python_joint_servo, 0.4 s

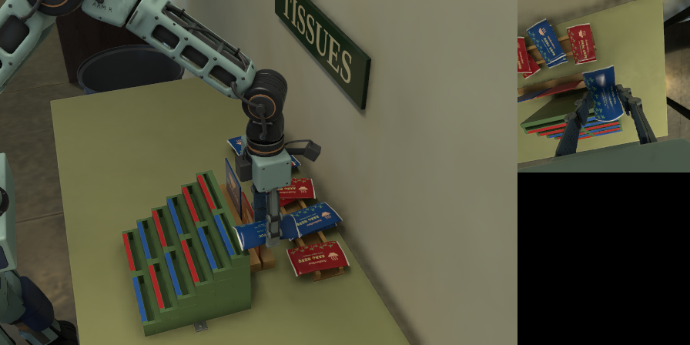R joints 6 38 -18 89 14 54 -29, 552 -173 195, 1 0 -100, 2 -100 0, 57. Torso joints 432. Base. Camera 274 -968 971, 25 75 -61, 95 -32 -1
arm.servo_j([0.106, 0.669, -0.310, 1.552, 0.238, 0.949, -0.506])
arm.gripper.move(0.057)
torso.move(0.432)
base.move(0.000, 0.000, 0.000)

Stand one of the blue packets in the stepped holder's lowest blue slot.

arm.servo_j([0.142, 0.582, -0.318, 1.719, 0.228, 0.878, -0.565])
